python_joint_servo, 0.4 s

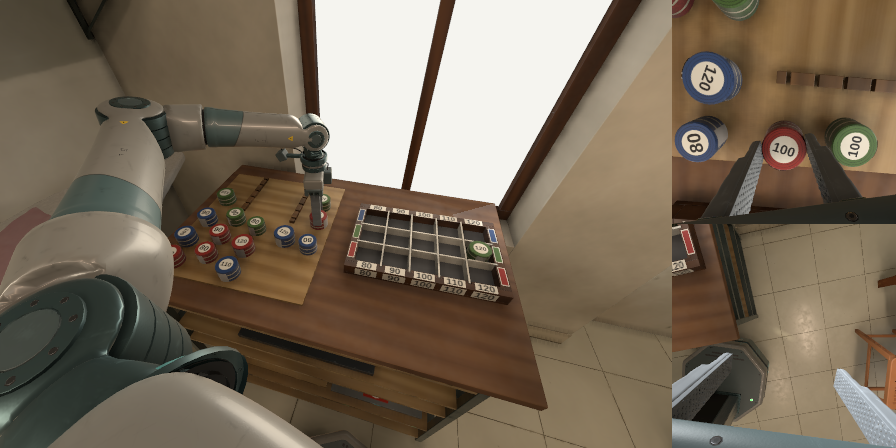R joints -26 130 34 120 -58 75 -134, 473 -338 283, 0 0 -100, 0 -100 0, 128. L joints 95 63 -105 100 -90 79 -19, 580 434 49, 0 -1 -100, 83 56 0, 53. Torso joints 649. Base. Head 35 43. Camera 122 48 579, 59 41 -69, 57 -82 0
right.servo_j([-0.448, 2.268, 0.598, 2.086, -1.004, 1.308, -2.342])
right.gripper.move(0.128)
left.servo_j([1.655, 1.101, -1.836, 1.748, -1.563, 1.371, -0.334])
left.gripper.move(0.053)
torso.move(0.649)
base.move(0.000, 0.000, 0.000)
head.move(0.608, 0.759)

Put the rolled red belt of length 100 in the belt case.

left.servo_j([1.714, 1.108, -1.800, 1.756, -1.522, 1.454, -0.336])
left.gripper.move(0.043)
